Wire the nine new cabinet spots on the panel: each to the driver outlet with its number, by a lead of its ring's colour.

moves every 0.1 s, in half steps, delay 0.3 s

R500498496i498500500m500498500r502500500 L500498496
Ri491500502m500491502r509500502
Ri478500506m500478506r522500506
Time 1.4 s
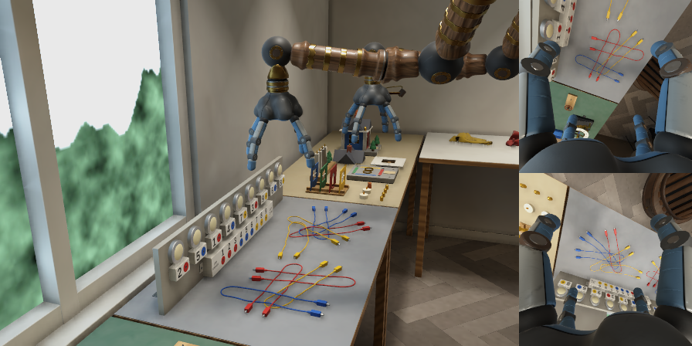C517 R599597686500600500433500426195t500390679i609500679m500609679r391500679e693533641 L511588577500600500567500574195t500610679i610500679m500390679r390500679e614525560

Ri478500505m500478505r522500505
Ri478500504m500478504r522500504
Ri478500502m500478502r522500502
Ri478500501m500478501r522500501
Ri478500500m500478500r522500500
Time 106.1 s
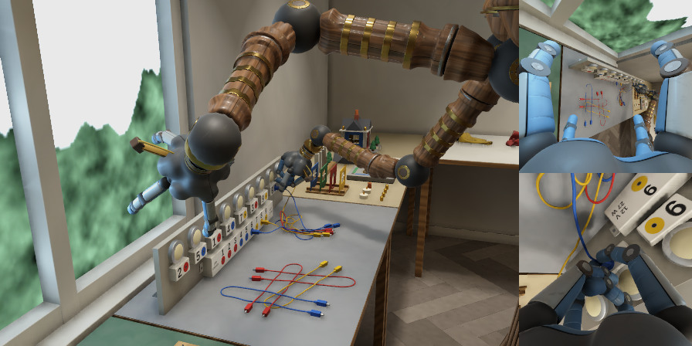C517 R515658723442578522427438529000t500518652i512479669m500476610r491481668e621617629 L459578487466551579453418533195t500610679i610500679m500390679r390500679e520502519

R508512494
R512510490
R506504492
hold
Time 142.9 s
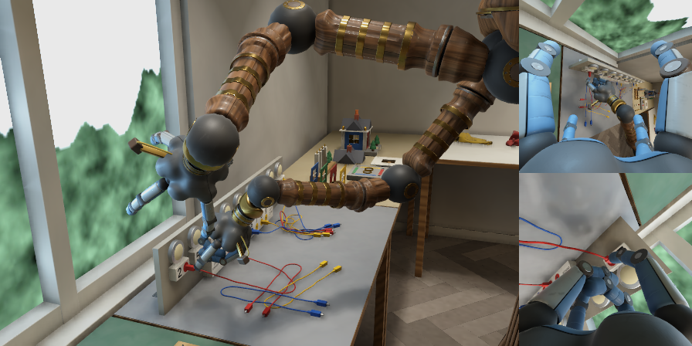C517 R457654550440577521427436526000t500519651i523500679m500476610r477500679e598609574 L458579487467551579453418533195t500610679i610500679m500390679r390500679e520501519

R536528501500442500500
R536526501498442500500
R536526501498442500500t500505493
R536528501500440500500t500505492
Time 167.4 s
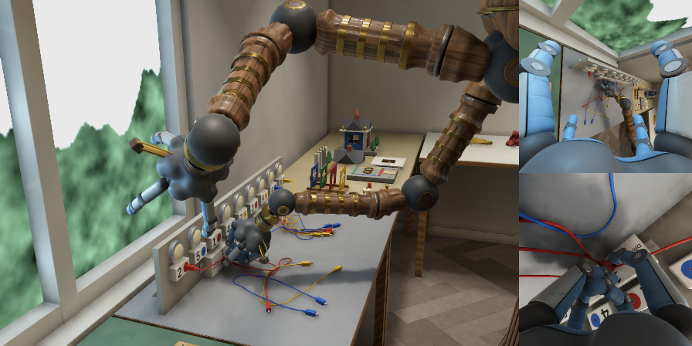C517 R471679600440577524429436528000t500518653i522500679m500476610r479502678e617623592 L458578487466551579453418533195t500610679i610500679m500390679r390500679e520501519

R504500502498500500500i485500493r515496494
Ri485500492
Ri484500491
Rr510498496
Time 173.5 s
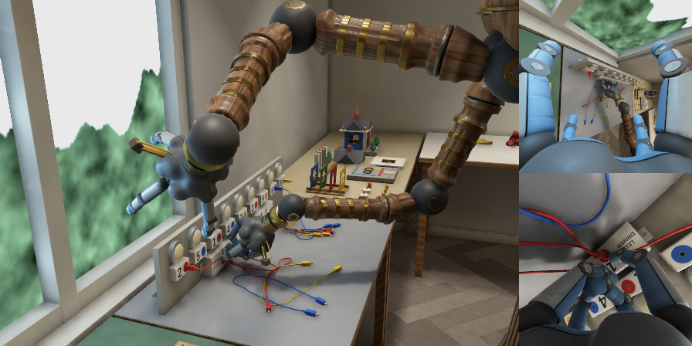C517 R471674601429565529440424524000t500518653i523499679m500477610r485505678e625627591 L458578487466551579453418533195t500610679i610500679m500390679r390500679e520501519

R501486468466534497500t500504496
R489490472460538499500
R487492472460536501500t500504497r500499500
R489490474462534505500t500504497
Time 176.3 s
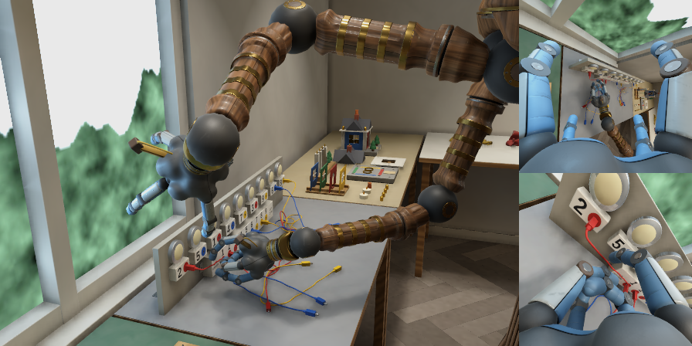C517 R466664565413537533536500593000t500519650i523500679m500476610r478500679e625626575 L458578487466551579453418533195t500610679i610500679m500390679r390500679e520501519

R498500504t500504498
R492502506
R486506508500502502500
R480508511t500505493
R478508511
R480510511500500498500t500505493
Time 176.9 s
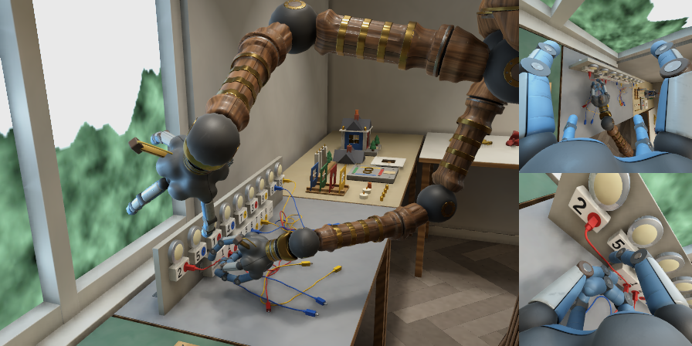C517 R465665565413537533536500593000t500518654i523500679m500476610r478500679e624625575 L458578487466551579453418533195t500610679i610500679m500390679r390500679e520501519

R486506510
R492504508500500500500
R496500504t500504496
hold
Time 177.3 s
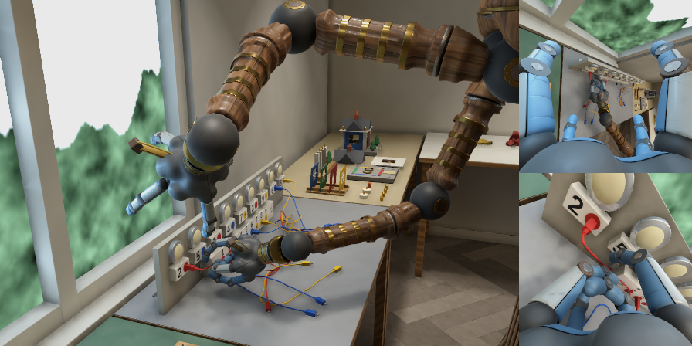C517 R459667568414537534537500593000t500519651i523500679m500476610r478500679e619623574 L458579487466551579453418533195t500610679i610500679m500390679r390500679e520501519

Rt500504497
Rt500504497
Rt500504498i491500500r509500500
hold
Ri491500499r509500499
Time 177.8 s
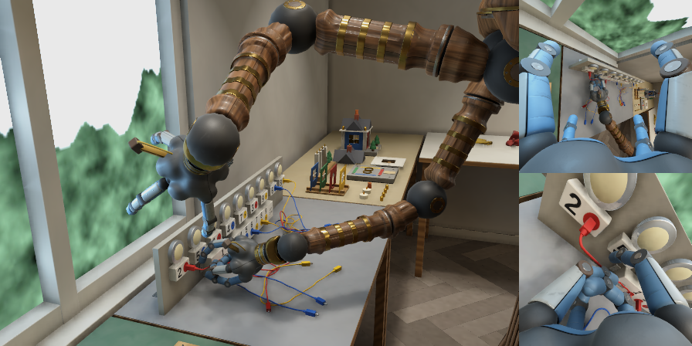C517 R457668568414537534537500593000t500518652i523500679m500476610r478500679e617622574 L458578487466551579453418533195t500610679i610500679m500390679r390500679e520501519

Rt500505493i488500496r512500496
Rt500505492
Rt500505493
hold
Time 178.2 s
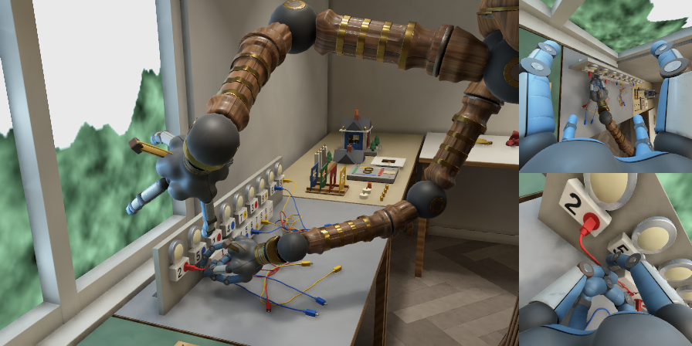C517 R458668568414537534537500593000t500518654i515500679m500477610r485500679e617622574 L458578487466551579453418533195t500610679i610500679m500390679r390500679e520501519

hold
Rt500504496
hold
Rt500504497
Rt500504497
Rt500504497
Rt500504498
R508498510t500504496
R513498520t500505493
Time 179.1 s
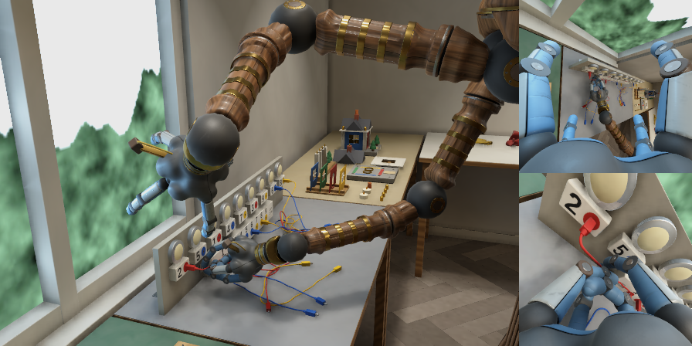C517 R458668568414537534537500593000t500518653i508500677m500476609r492500677e617622574 L458578487466551579453418533195t500610679i610500679m500390679r390500679e520501519

R519498533
R523496541
R527500543t500504495
R525498541
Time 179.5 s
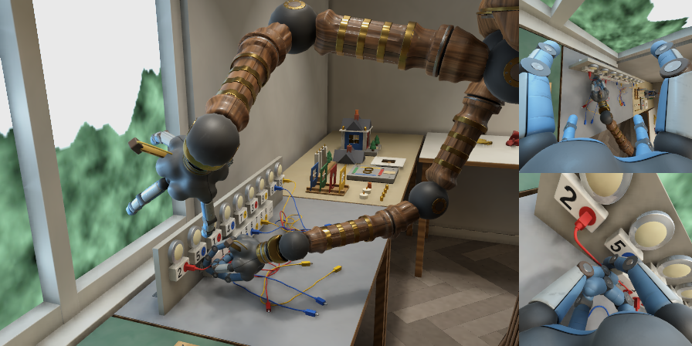C517 R459668571414537534537500593000t500518651i508500677m500476610r492500677e619623575 L458578487466551579453418533195t500610679i610500679m500390679r390500679e520501519

R523498539t500504496
R521498539
R519496537t500504497
R519496535
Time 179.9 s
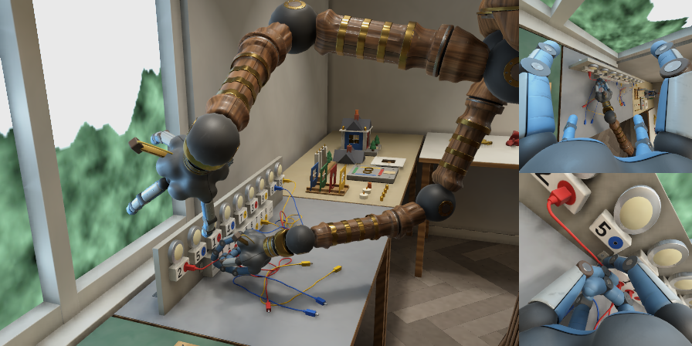C517 R464668580414537534537500593000t500519650i508499677m500476610r492500677e625626579 L458578487466551579453418533195t500610679i610500679m500390679r390500679e520501519

R519496535t500504498
R519498537
R517498537
R517496535t500505493
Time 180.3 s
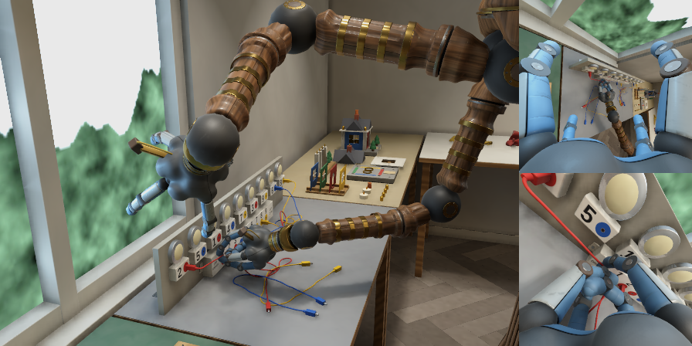C517 R467668587414537534537500593000t500518652i508499677m500476610r492496677e630628582 L458578487466551579453418533195t500610679i610500679m500390679r390500679e520501519

R519496537
R519498541t500505493
R519498541r503514499
R519500541r503514500
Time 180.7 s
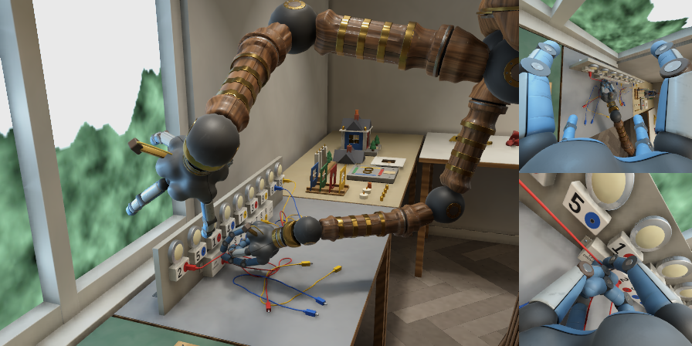C517 R469667592413537533536500593000t500518653i507499677m500476610r492487677e634630584 L458579487466551579453418533195t500610679i610500679m500390679r390500679e520501519

R521500543t500504496r503514500
R513494524t500504497r502508499
R509496516
R506496508t500504497
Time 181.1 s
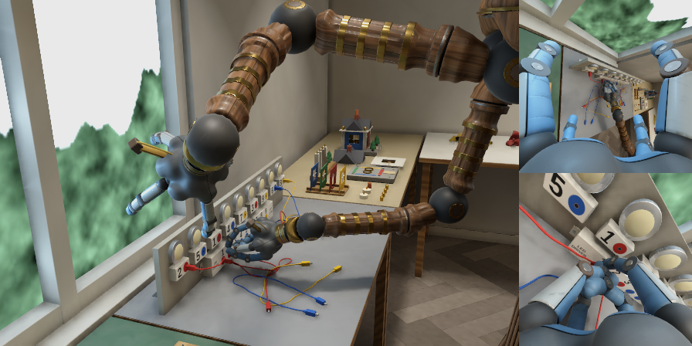C517 R473667600414537535537500593000t500519650i507501677m500476610r493493677e637631585 L458578487467551579453418533195t500610679i610500679m500390679r390500679e520501519

Rt500504498
hold
Rt500504496
Rt500505492
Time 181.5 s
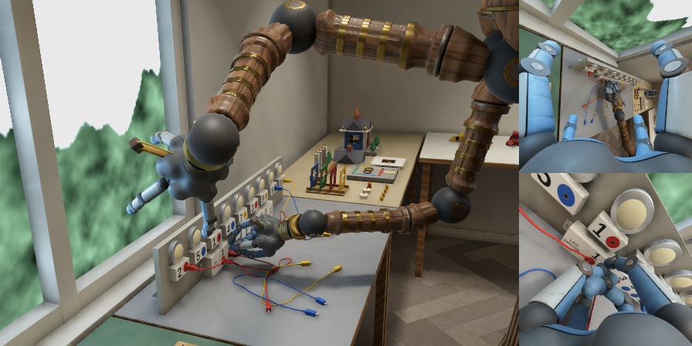C517 R475667603414537534537500593000t500518653i508501677m500476610r492498677e640632587 L458578487466551579453418533195t500610679i610500679m500390679r390500679e520501519

Ri509499501r491501501
hold
Ri509499501r491501501
Rt500504496i509500502r491500502
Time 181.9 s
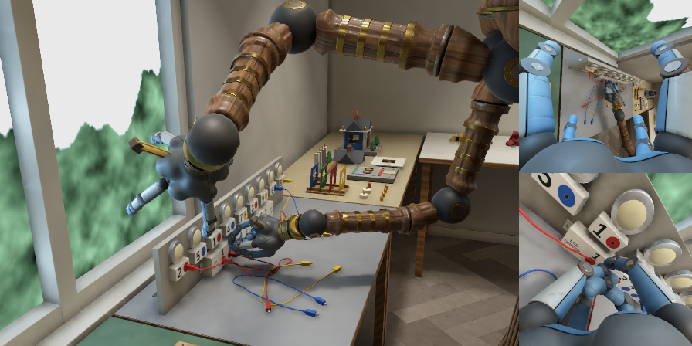C517 R474667603414537534537500593000t500518652i508501677m500476610r492499677e640632587 L458578487466551579453418533195t500610679i610500679m500390679r390500679e520501519

R502498502r494500501
hold
Rt500504497i502500500
hold
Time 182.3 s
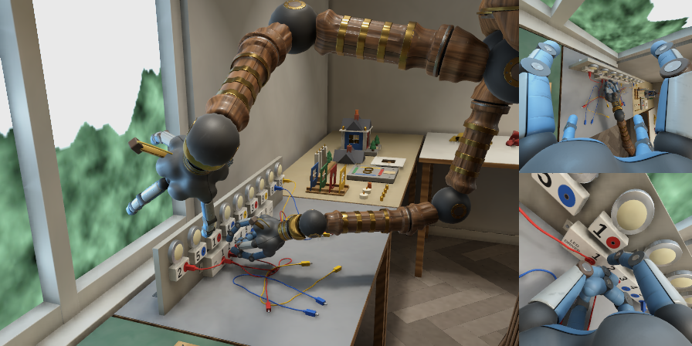C517 R474667603414537534537500593000t500519650i519500679m500476610r480500679e639632587 L458578487466551579453418533195t500610679i610500679m500390679r390500679e520501519

Rt500504498
Rt500504498
Rt500504497
Rt500505493
hold
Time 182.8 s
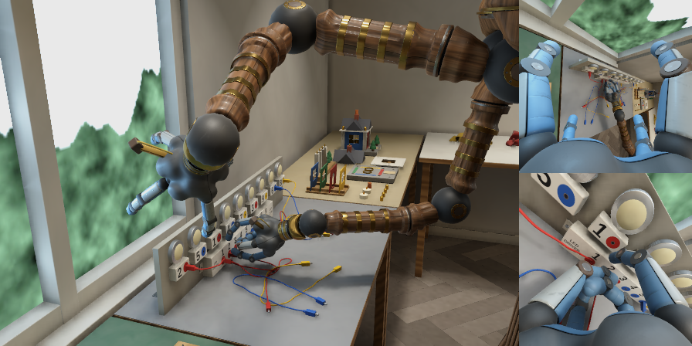C517 R474667603414537534537500593000t500518653i522500679m500476610r478500679e639632587 L458578487466551579453418533195t500610679i610500679m500390679r390500679e520501519

R504498498t500505493
R512496490
R521496479
R525498461t500504496
R522498447
R502502438t500504497
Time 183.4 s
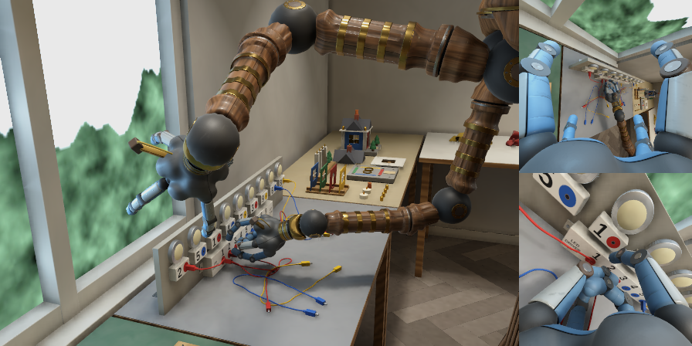C517 R475667603414537534537500593000t500519650i522500679m500476610r478500679e640632587 L458578487466551579453418533195t500610679i610500679m500390679r390500679e520501519

R482508437500500498500t500504497
R468512451t500504498
R461514471500500500500
R462514493
